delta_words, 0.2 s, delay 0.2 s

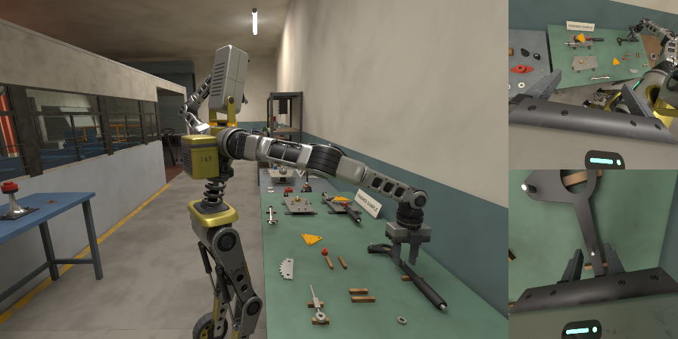R 460 459 688, 0 100 0, 100 0 -1, 39. L -68 -78 1383, 63 70 -35, -37 -14 -92, 110. Base. Camera 495, -1 22 98, 100 2 0

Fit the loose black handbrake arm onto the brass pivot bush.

R right 1 down 11 near 1 tipaway 0 L right 0 B500500500
